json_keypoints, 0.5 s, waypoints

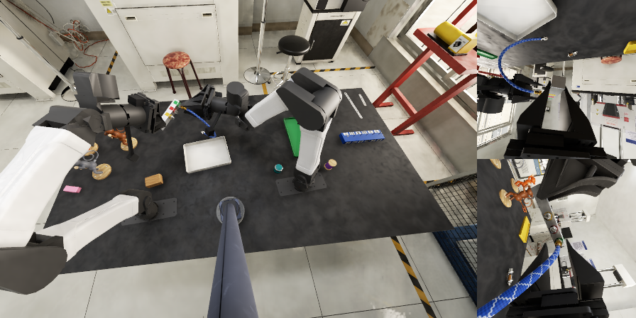R 353 99 199, 36 93 7, -7 -4 100, 35. L 305 190 190, 63 -45 -63, 63 77 7, 21. Camera -98 -11 625, 45 -8 -89, -18 -98 0
{"right": {"points": [309.6, -12.2, 190.5, 355.2, 100.5, 171.3, 351.1, 98.2, 225.7]}, "left": {"points": [229.7, 244.7, 266.1, 318.3, 206.1, 192.0, 292.1, 174.1, 188.9]}}

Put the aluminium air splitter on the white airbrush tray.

{"right": {"points": [286.6, -1.7, 218.5, 367.6, 84.3, 184.0, 329.5, 113.4, 210.1]}, "left": {"points": [229.6, 244.6, 266.1, 315.2, 202.3, 191.6, 295.3, 178.0, 189.3]}}
